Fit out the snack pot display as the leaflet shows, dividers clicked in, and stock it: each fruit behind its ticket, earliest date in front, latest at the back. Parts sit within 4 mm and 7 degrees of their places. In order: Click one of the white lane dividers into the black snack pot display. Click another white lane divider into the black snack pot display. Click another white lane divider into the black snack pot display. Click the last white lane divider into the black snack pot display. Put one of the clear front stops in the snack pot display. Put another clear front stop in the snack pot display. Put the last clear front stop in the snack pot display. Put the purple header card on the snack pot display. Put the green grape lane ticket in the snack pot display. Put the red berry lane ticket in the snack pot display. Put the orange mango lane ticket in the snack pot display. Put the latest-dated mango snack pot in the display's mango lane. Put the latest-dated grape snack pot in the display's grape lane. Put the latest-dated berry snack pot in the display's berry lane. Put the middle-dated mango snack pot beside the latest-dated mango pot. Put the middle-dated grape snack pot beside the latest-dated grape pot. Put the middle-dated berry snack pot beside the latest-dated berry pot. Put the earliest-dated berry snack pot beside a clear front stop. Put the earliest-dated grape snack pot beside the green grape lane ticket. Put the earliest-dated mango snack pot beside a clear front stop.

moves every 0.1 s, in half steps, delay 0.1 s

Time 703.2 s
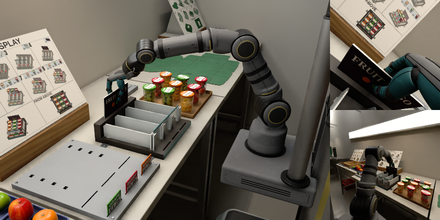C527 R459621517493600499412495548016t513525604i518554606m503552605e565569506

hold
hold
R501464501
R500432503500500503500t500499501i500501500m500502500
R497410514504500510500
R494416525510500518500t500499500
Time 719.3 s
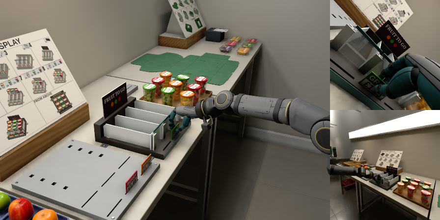C527 R513638493467592521420461547009t513528605i518549606m504550605e603596416

R506462492t500496500i500505500m500504500
R503450477
R490460448499498499500
R472476418499496499500
R455492395499494499500
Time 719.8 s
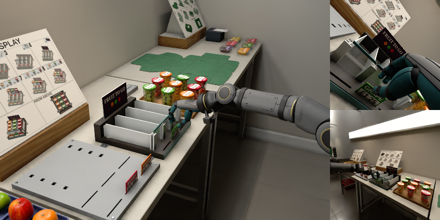C527 R512630487468592521420462546017t513524605i518554606m504554605e604595412

R450496387499494499500
R448498385
R450500384497496497500
R450500384497494497500
R450500384497494497500
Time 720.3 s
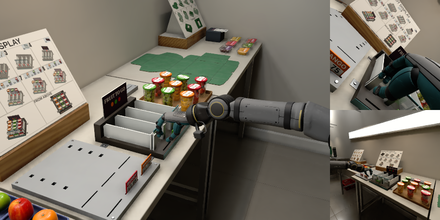C527 R502630463468593518418463544017t513524605i518554606m504554605e606592404

R448500385497494497500
R447500387
R441502389499494499500
R437502394499494499500
R441504409
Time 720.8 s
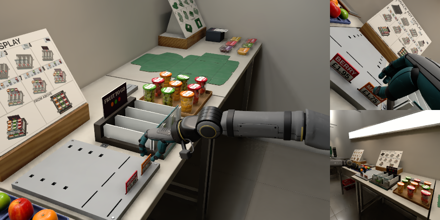C527 R490630438469594516415465540017t513524605i518554606m504554605e604592399

R448504428499496499500
R468504456
hold
R496500496
hold
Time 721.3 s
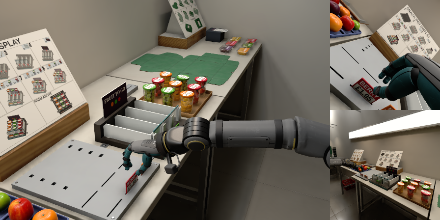C527 R482631425470594515414466539017t513524605i518554606m504554605e597594397

hold
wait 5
R497516506
R493532507497502500500t500505500i500496500m500497500
R491544508t500507500i500494500m500495500
R494544506499500501500i500494500
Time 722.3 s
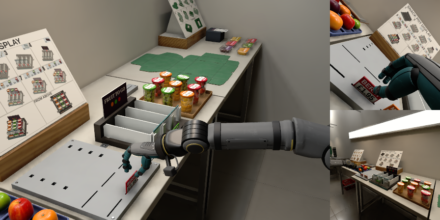C527 R481634426470594514415466540014t513526605i518553606m504552605e596595397

R499530501t500506500i500493500m500495500
Rt500506500i500493500m500495500
Rt500506500i500494500m500495500
Rt500501499i499497499m500495500
Rt500505498i499495498m500500499
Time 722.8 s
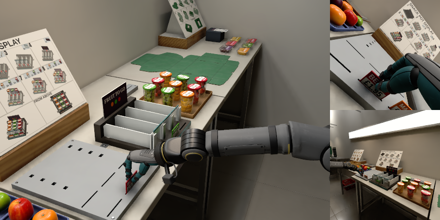C527 R481639426469594514415466539001t513532606i519545606m504546606e595595397

R500498503
R500484503
R503468503i500497499
R520456511
R539454526
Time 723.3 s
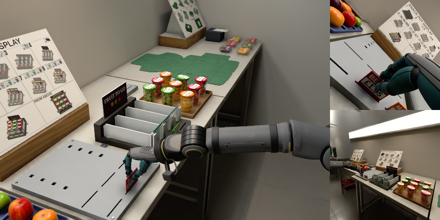C527 R481636427469594514415466539000t512533605i518545606m504547605e596595397

R558464555503500497500
R569478584504502496500
R569492606506502492500
R565496616506502492500
R562500622506502492500
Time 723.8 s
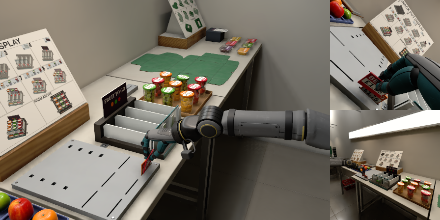C527 R494630442472594517414467539000t512533605i518545606m504547605e604592399

R562500622507502493500
R560500623509502492500
R559498622509502492500
R559500622509502492500
R562500622509502492500
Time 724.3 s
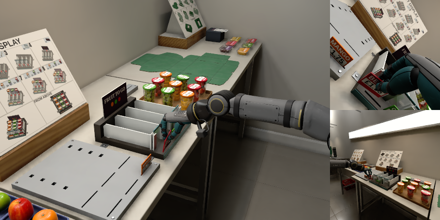C527 R507630468478595522413470539000t512533605i518545606m504547605e605592404

R562500622509502492500t502505498m500498499
R559500622507502493500
R557500620507502493500
R552502618507502493500
R532508601506502494500
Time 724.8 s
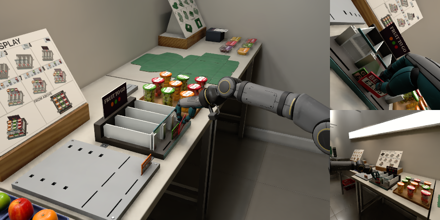C527 R520630494483595527412474538000t513533605i518545606m504546605e603595413

R511514579
R498512547
R497506523
hold
hold
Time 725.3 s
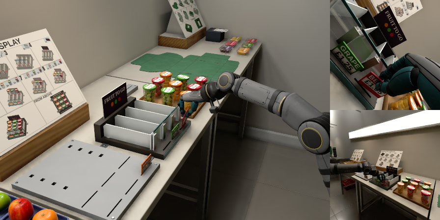C527 R522632507486595529411475538000t513533605i518545606m504546605e599601423

hold
hold
hold
R499498499
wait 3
R500506500500506503500
R499512501500512506500
